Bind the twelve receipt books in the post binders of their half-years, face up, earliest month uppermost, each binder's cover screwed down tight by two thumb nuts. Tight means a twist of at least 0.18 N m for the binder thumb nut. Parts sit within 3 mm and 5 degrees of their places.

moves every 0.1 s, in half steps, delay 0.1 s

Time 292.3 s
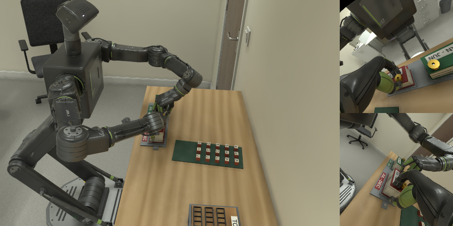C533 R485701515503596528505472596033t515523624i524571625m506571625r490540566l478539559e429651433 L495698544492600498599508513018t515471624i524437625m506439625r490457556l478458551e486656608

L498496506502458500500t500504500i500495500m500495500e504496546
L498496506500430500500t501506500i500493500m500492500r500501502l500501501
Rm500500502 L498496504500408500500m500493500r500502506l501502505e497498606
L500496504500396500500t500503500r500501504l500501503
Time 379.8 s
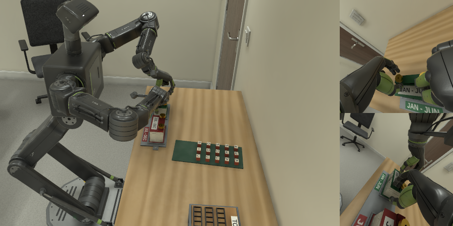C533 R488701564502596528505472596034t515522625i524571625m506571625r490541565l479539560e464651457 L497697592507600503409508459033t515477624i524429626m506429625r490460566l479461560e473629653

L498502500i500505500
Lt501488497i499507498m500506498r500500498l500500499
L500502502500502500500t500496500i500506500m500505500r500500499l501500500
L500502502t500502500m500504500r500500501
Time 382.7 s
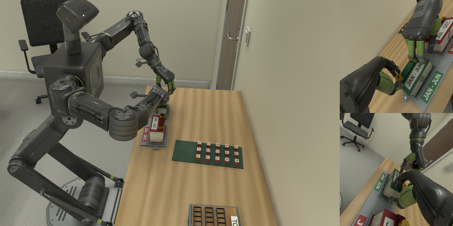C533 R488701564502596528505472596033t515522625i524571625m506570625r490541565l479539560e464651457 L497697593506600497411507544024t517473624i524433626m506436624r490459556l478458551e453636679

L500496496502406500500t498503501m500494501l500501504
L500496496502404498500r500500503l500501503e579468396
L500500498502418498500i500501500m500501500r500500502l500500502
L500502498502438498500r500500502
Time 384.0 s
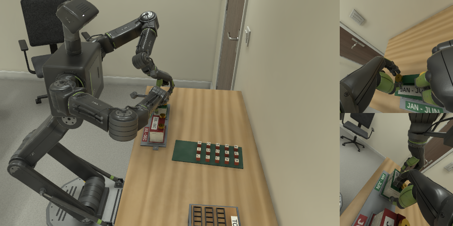C533 R488702564502596528505472596034t515522625i524571625m506572625r490541565l479539560e464651457 L497698592507600503409508460022t515472624i524435625m506434625r490460566l479461560e473629653

L500500502500502500500i500498500m500503501r500500501
L500500502500502500500t501488497i499504498m500503499r500500499l500500499
L498500500500502500500t502474491i498510496m499507496r500500497l500500497
L498500500500504500500t503470489i498514496m499510495
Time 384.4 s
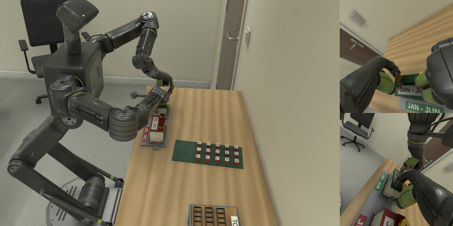C533 R488702564502596528505472596034t515522625i524571625m506571625r490541565l479539560e464651457 L497698592507600503408508461020t515472624i524436625m506437625r490460566l479461560e473629653

L500498502500516500500t503478492i499511496m500508496r500500497l501500497e489496517
L500498502500530500500t504478492i498513496m500509496r500500497l501499497
L500498502498548500500t503475491i498514496m500510496r500500497
L500498502498562500500t502476491r500500497l500500498
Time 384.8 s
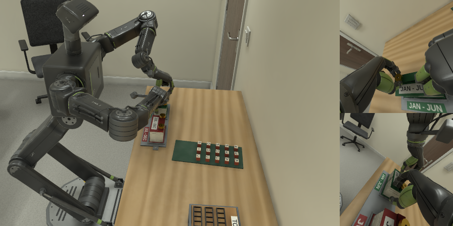C533 R488702564502596528505472596034t515522625i524571625m506571625r490541565l479539560e464651457 L497698592507600503404508472017t516469624i524437625m506438624r490460562l479461556e471629657

Rm500498501 L500498500498568500500t500475490i498515495m500508496r500500497l500500498e446518575
Rm500498501 L500500498498570500500t499472489i498517494m500509496l500500498
L500498496500572500500t497469487i498520493m500509496r500499498l500499498
L498498496500570500500t495470487m500507497r500499498e446518551
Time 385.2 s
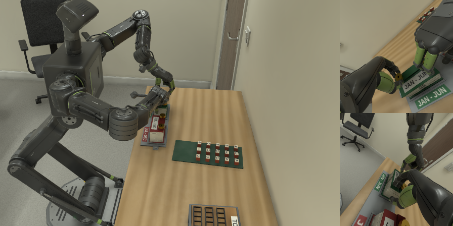C533 R488702564502596528505472596033t515522625i524571625m506570625r490541565l479539560e464651457 L497698593507600499402507518015t521468624i523435626m506442623r490460559l479460553e460633672

Rm500500502 L498498494498560500500t492471487i497521492l500499499
L498498494498546500500t489472487r499499499l500499499
L498498492498528500500
Rm500501502 Lt485473488i497522492m501503498r500499499l500499499
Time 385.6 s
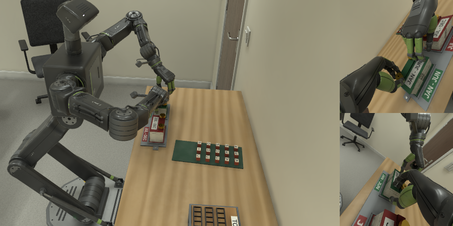C533 R488702564502596528505472596033t515522625i524571625m506570625r490541565l479539560e464651457 L498698593506600496418508557011t527466623i524435626m505445622r490459557l478459551e451636680

Lt483473487r500498499
Rm500501503 Lt482474488m501501499
Rm500502503 L496496492t488478491i498517494
Lt494492498i500507498r500501500
R496512496 L496496492t500501500i500499500m500499500
Lt500503500i500497500m500497500
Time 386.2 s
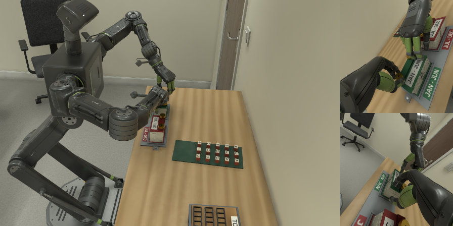C533 R488701564502596528505472596033t515522625i524571625m506570625r490541565l479539560e464651457 L498698593507600495421508560011t528466623i523434626m505445622r490457556l478458551e451637681

R498510496m500503502 L494494494500504502500t499505500i499496500m500494500
R498494496 L494486494500524502500t492510501i500493499m500485502r500501504l500502504e492482498
R498476496m500504502 L496478494500546502500t489509501i500496499m501482503l500501503e486478503
R498462500 L496476498498556500500t490506501i501499499m502483503r500501507l501502506e484496509
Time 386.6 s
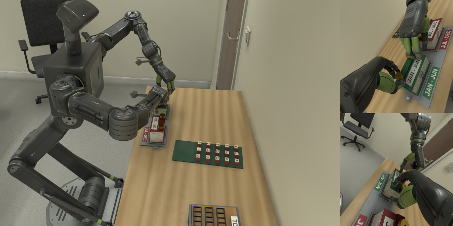C533 R488701563502596527505473596033t515522625i524571625m506570626r490541565l479539560e464651457 L497697593506600495425508566022t527472623i523429626m505440622r490459557l478459551e449635681

R500460500496500500500m500499499 L493480512496558496500t494502500i501502500m501495501l501501503e479536523
R504466502494498500500 L487486525492558496500t497500500m500502500r500500504e477564529
R506470504492498500500 L484490533490558496500t498500500m500504500r500500502l500500502e479568525
R514480509488476501500m500499499 L479494531484564495500r500500502e481556519
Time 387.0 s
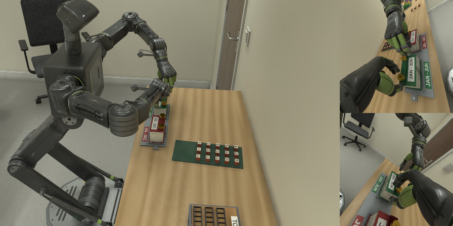C533 R489694563501597524505476597034t515522625i524571625m506572626r490541565l479539560e464646458 L496693595504599490458511590034t517477624i524429625m506427625r490460564l479461556e445641685

R525492517484444499500 L471496527478570495500e489546511
R525500529484416497500 L473512519480556497500r500500501l500500502
R522498539486404493500e565518633 L484534509488526499500
R514504533490400492500e553512642 L490542500
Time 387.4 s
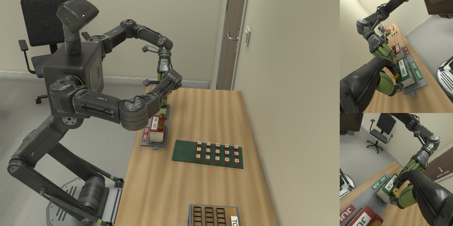C533 R493691567495599513470486594033t515522625i524571625m506570625r490541565l479539560e473649472 L491693600500597476501524597033t516477624i524429625m506429625r490460566l478461558e442651688

R505514518494398494500e534510632 L492538498500502500500
R498524504498402496500e522512621 L496528496
R498526498500408498500e511512612 L498522496500500500500
R500520496500434498500 L498512496
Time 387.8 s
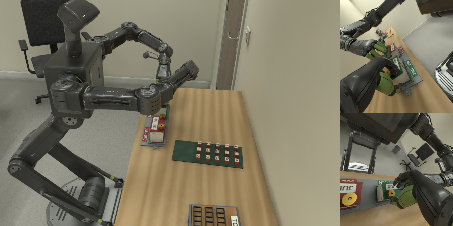C533 R495694572492600504414491550033t515522625i524571625m506570625r490541565l479539560e481652499 L490702601499597474504526596033t516477624i524429625m506429625r490460566l478461560e442654688

R500510496500470500500 L498512498m500499501
hold
hold
R500498496498500498500 Lm500499502
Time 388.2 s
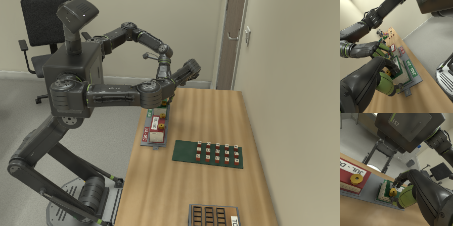C533 R495697572491600502403491522034t515522625i524571625m506570625r490541565l479539560e482653509 L490702601499596473504527596033t516477624i524430625m506430624r490460566l478461560e442654688

Lm500498502
R500500498t500506500i500494500m500495500
R502504498500502498500i500490500 Li499499501
R502504498t500505500i500493500m500495500 Lm500497503
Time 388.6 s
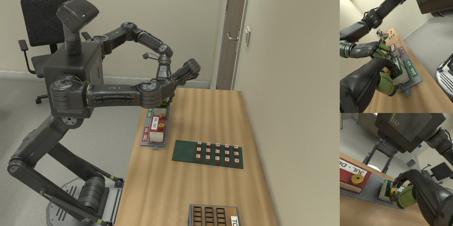C533 R495697571492600501403492522031t515523625i524570625m506569625r490541565l479539560e482653510 L490702600499596473504527596033t516477624i524430625m506430624r490460566l478461560e442654688

R502502498500504498500t500499500i500495500m500495500
R500500498500504500500t500501500i499500500m500499500 Li500498500
R500500498500504500500t501513496i499494498m500495498r500500499l500500499
R500500498500508500500t502524492i498489496m499492496r500500497l501500497 Lm500496502
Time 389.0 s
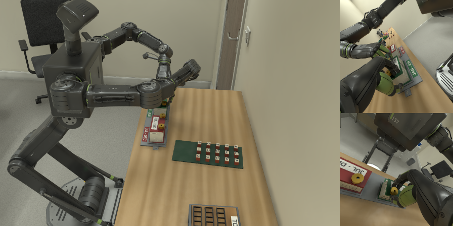C533 R496698571493600501403493524022t515526625i524563626m506563625r490541565l479539560e482653509 L490702601499596472504528596033t516477624i523430626m506430625r490460566l478461560e442654688

R498498498502528500500t503527490i498487495m499490495 Li500501500m499496503
R498498498502552500500t503526491i498485495m500491496r500500497l501501497 Li500501500
R498498498500578500500t504527490r500500497l501501497e492498412 L498512498m499496503
R498498498500596500500t504524491m500493497 Lm500495503
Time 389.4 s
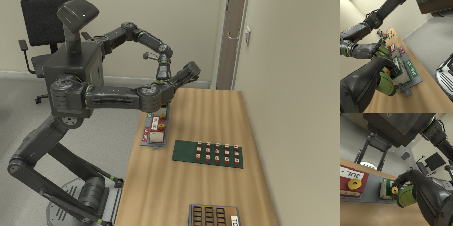C533 R496698571494600503410493544016t514530624i524562625m506560623r490541562l479539557e481654502 L490702600499596472504528596033t516477624i524429626m506430625r490460566l478461560e442654688

R500498498502604500500t505520493i497489496m499495498r500500497l500500498e477482395
R500496498502604500500t506523492i497488496m499493497l500500498 Lm500494503
R500496500502596500500t508520494i497489497m500494498r500501497l500500498e470456425
R500496500502588500500t511521493i497488496m500493497l500501498e472426451
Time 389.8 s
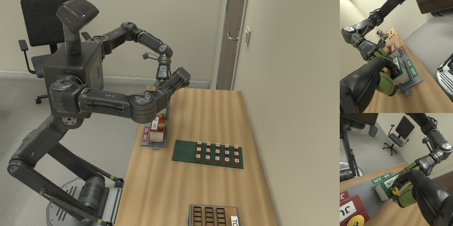C533 R496698571498600506462494592015t509531623i524561625m506561624r490541559l479540554e477651481 L490702600500596472504528596033t516477624i524429625m506431625r490460566l478461560e442654688

R500496498502578500500t513523492i497487495m500492496 Lm500494504
R496496498502564502500t515523492m499493497r499501499 Lm500493504
R494496498502554502500t517520494i498489496m500496499r499501499l500501499e481416513
R492496498500550502500t510518494i498488496m500496499
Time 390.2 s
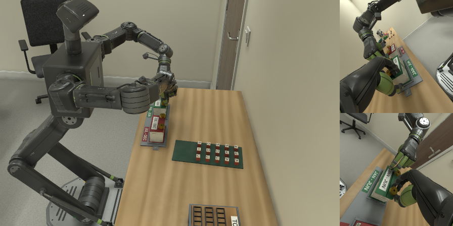C533 R497698571502600507517493598009t506535622i524561625m506556622r490542557l479541552e472635474 L490702601499596472504528596033t516477624i524429625m506430625r490460566l478461560e442654688

R488496499500550502500t510513496i498489497m500498500r500501499e489448523
R488498501500554502500t509509498i498491497m500500501e502500508 Lm499492504
R490498502500556502500t510505500i498492498m500501501e516538503
R490498504500558500500t510501501i499494498m500502501e523548511
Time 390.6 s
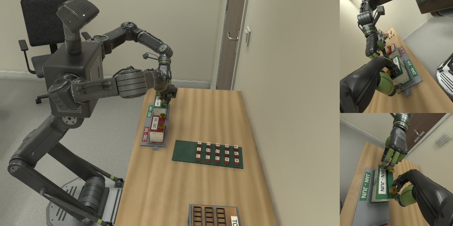C533 R497698571504600506553492585007t506537621i524562626m506556623r490543556l478542551e469625477 L490702601499596472504528596033t516477624i524429625m507430625r490460566l478461560e442654689

R490500504498570500500t510500501i499495499m500503501e528536535
R492500504498586500500t510499501m501503501r500499502l500500502e529510569 Lm499491504
R492500506500598500500t510498501i499496499m501503501r500499503l501499503e529494595
R494500506500604500500t509498502r500499504l501499503e524490615 Lm500490504
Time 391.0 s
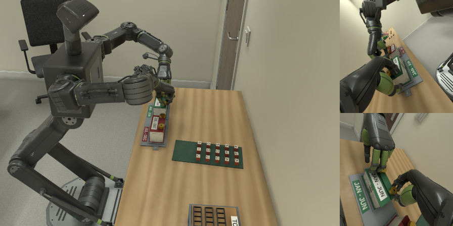C533 R497698570507600503588492547010t506536622i524562626m506559624r490543556l478542551e474632483 L490702600500596473504527596033t516477624i524429625m506431625r490460566l478461560e442654689

R494500506498608500500r500499503l501499503 Lm500490504
R496500506498608500500t510503501i500495499m500499500 Lm500489504
R496500508500596500500t510504500r500500499l500500499e511528598
R498500506500576500500t509504500l500500499e509542570
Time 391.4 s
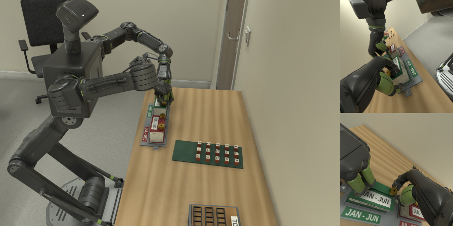C533 R496698570508600498596492473013t506533623i524561626m507560624r490541561l479540555e478631505 L490702601500596473504527596033t516477624i524429625m506430625r490460566l478461560e442654688

R498500506498548500500t509502500i499496499m500501500r500500499 Lm500489504
R498500504498522500500t509500500r500500501l500500501
Rt509500501r500500502
R500500504t509499501i499497499r500500502l501500502 Lm501490504
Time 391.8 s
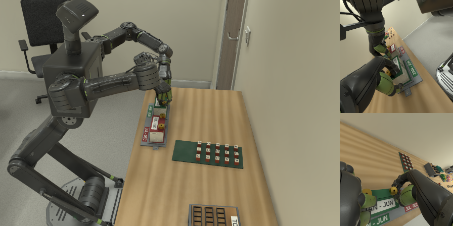C533 R496698570507600495579491439013t506534623i524562626m507560624r490541560l478540554e479637514 L490702601500596473504527596034t516477624i524429625m506429625r490460566l478461560e442654688

Rt508502500i499496498
Rt504501500i500498499l500500501
R500498504t500501500i501500500r500500499l499500499 Lm500492503
R500496504500484500500t500498500i500502500m500503500
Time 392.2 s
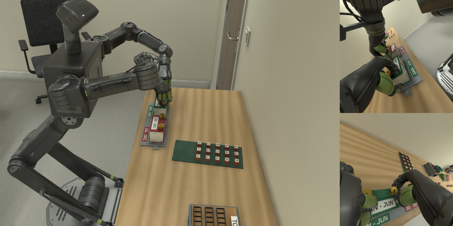C533 R496698570507600495579491439014t506533623i524563626m507560624r490541562l479540556e479637515 L490702601500596472504527596034t516477624i524429625m506428626r490460566l478461560e442654688

R500496502500462500500t501495500i500504500m500505500l500500499
R500496500500436502500t505490500i500510499m500510500r500500501l501500501 Lm500493503
R500494498500412502500t508489501i499508499m500510500r500500502e496486418 Lm500494503
R500494496500398500500t507494501i499504499l500500502
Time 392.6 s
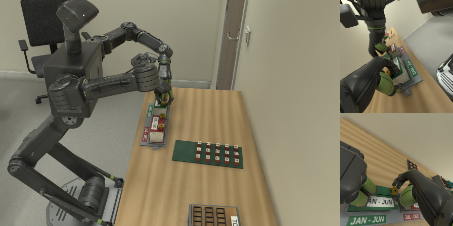C533 R496697571508600497595492469028t508526623i524570625m507568625r490541561l478540556e479635508 L490702601500596472504528596035t516477624i524429626m506427626r490460566l478461560e442654688

R500496496500396500500t504499501i499500500m500501501r500500502e485500391 Lm500495503
R500498498500394500500t502501501r500500502l500500502
R500496498502394500500i500499500e473514399 Lm500495503
R502498498502404500500i500499500m500499500r500500502e474508421
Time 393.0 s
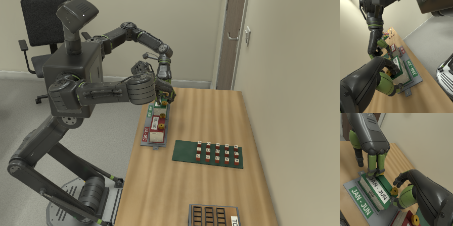C533 R496697571507600502589492545034t514522624i523572625m507572626r490541564l478540558e476635486 L490702601500596472504528596034t516477624i524429626m506428626r490460566l478461560e442654688

R504498498502420500500l501500501e478494451
R504498498502430500500t501500500r500499501
R504496498502434500500r500499501l500499501
R504496500502436500500l500499501
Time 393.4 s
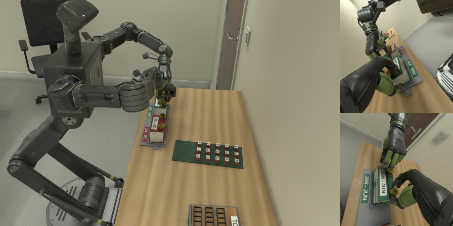C533 R496697571504600506549493587034t515523625i523571625m507571625r490541565l479540559e471635474 L490702601500596472504528596034t516477624i524429626m506428626r490460566l478461560e442654688

R504496500502438500500e510560492 Lm501496502
R502498500500434500500e518594505
R500500500500422500500e523614523
R498500500500412500500
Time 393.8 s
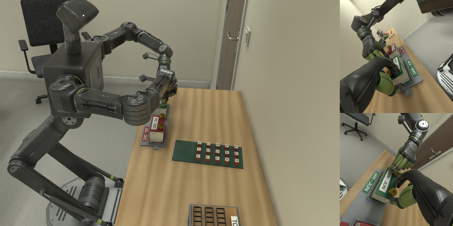C533 R496697571500600507503493600034t515523625i523571625m507571625r490540566l479539560e473647473 L490702601500596472504528596034t516477624i524429625m507428625r490460566l478461560e442654688

R498502498500404498500 Lm500496503
R498502500502400498500
R496504500502412500500
R496502498500432500500e515496571 Lm500497503
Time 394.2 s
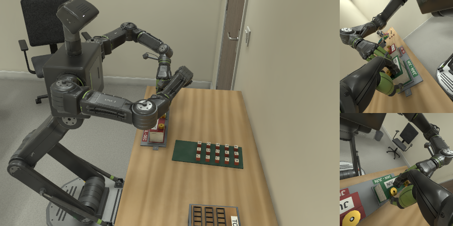C533 R496697572495600506438492578034t515523625i523571625m507571625r490540566l479539560e479660486 L490702601500596472504528596034t516477624i524429625m507428625r490460566l478461560e442655688

R498500496498460498500
hold
Lm499498502
hold
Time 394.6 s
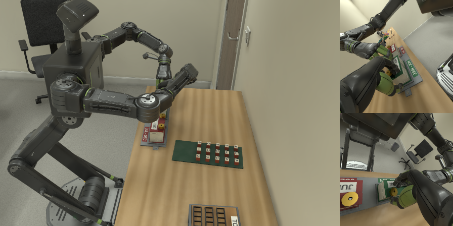C533 R496697571494600505421492561034t515523625i523571625m507571625r490540566l479539560e481660496 L490702601500596472504528596034t516477624i524429625m507428626r490460566l478461560e442654688

R500498498500500500500
hold
R498500500t500506500i500490500m500495500
R500502500500502500500 Lm500498502
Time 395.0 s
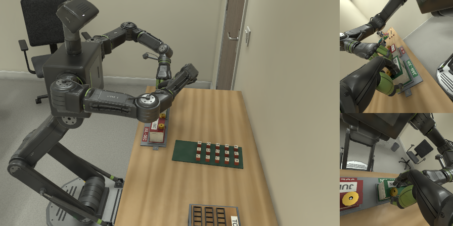C533 R496697571494600504421493561033t515523625i523571625m507571625r490540566l479539560e481660496 L490702601500596472504528596034t516477624i524429625m506428626r490460566l478461560e442654688

R500502498500504500500t500506500i500495500m500495500
R500498498t500500499i500497500m500494500
R500498498502502500500t500501500i500499500m500497500
R498498498502504500500t501511497i499495498m500496498r500500499l500500499
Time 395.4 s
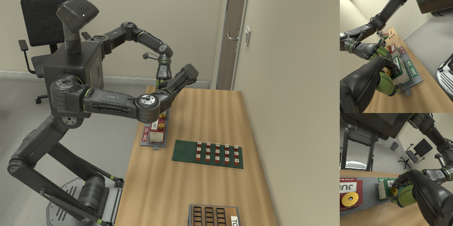C533 R496698571494600505422492562022t515526625i524563626m507564626r490540566l479539560e481660496 L490702600500596472504528596034t516477624i524429625m506429625r490460566l478461560e442654688

R498500498500514500500t502522494i499491497m499493496r500500497l501500497 Lm500498501
R500500498500534500500t503529489i498487495m499490495 Lm500499501
R498498498500558500500t504529489i498486495r500500497l501501497
R498498498500584500500t505529489i497485495m500491496r500500497l501500497e478490417 Lm500499502
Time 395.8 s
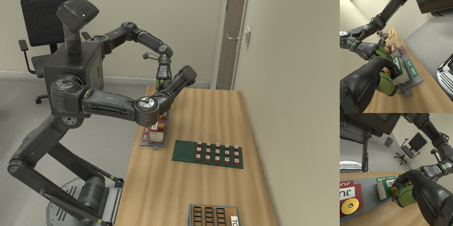C533 R496698571495600505434493575016t513530624i524562625m506560623r490540563l479539557e480661492 L490702600499596472504528596034t516477624i524429625m506428625r490460566l478461560e442654688

R498498500502594500500t507528489l500500498
R498496500502590500500t507526490i497486495m500492496r500500497l500500498e477458431
R500496500502586502500t511525491i498488495r500500497l500500498
R500496498502580502500t515523492l500501498
